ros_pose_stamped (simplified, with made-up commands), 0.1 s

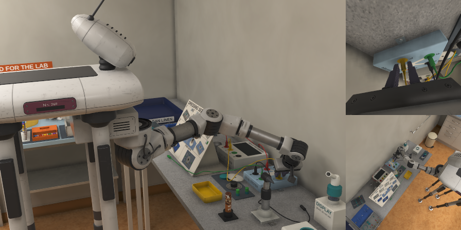R 903 94 65, 10 65 -75, -99 17 1, 22. Base. Camera -28 -1261 836, 30 91 -29, 95 -32 -3
pose: {position: {x: 0.9029, y: 0.0940, z: 0.0647}, orientation: {x: -0.602, y: 0.717, z: 0.230, w: 0.264}}
gripper: {position: 0.0225}
base: {forward: 0.0000, left: 0.0000, turn_left: 0.000}

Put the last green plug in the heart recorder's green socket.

pose: {position: {x: 0.9007, y: 0.0871, z: 0.0771}, orientation: {x: -0.604, y: 0.716, z: 0.229, w: 0.263}}
base: {forward: -0.0001, left: 0.0000, turn_left: 0.000}
